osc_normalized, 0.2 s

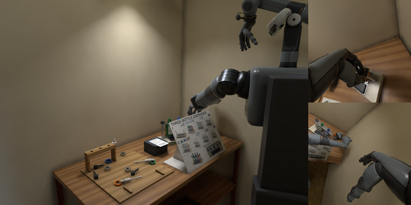R 387 116 691, -7 -39 -92, 89 39 -23, 96, tips 17 -13 122, 29 106 123, 6 107 125, -18 107 121. L 654 438 170, 0 1 -100, -4 -100 -1, 22, tips 16 -27 123, 25 -66 125, 6 -65 124, -13 -40 65. Base. Camera -967 267 653, 93 29 -23, 29 -96 -1

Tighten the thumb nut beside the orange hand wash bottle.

[0.000, 0.000, 0.000, 0.000, 0.000, 0.000, -1.00, 0.000, 0.000, 0.000, 0.000, 0.000, 0.000, 0.000, 0.000, 0.000, 0.000, 0.000, 0.000, 0.007, 0.004, -0.001, 0.000, 0.001, -0.404, 0.85, 0.000, -0.006, 0.000, -0.006, 0.015, -0.003, 0.000, 0.007, -0.001, 0.000, 0.000, -0.011, 0.000, 0.000, 0.000]
